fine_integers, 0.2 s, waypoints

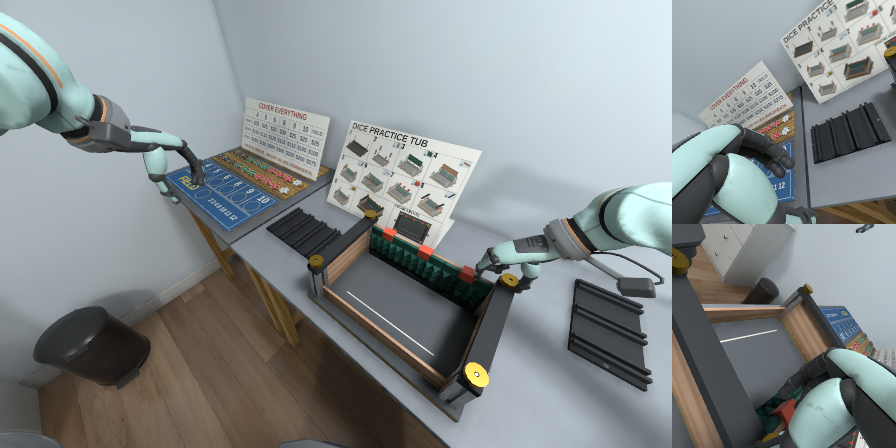R 460 -215 148, 0 -1 -100, 18 98 -1, 37, tips 15 1 104, 12 64 105, 5 36 62. L 429 331 322, 0 0 -100, -100 0 0, 40, tips 13 -13 105, 20 -65 106, 6 -66 106. Base. Camera 167 17 518, 73 17 -67, 20 -98 -3
46004,-21451,14767,2774,31247,-142,3684,1548,77,10422,1244,6422,10529,529,3621,6208,42942,33084,32247,22176,-22227,27,4033,1280,-1284,10484,1974,-6542,10556,573,-6611,10571,0,0,0

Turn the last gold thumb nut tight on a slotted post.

47013,-20786,14728,2698,31255,-117,2285,1469,1594,10474,1248,6439,10529,530,3609,6144,42897,33080,32260,22167,-22221,24,4057,1293,-1262,10484,1971,-6548,10553,577,-6616,10567,25,2,-1
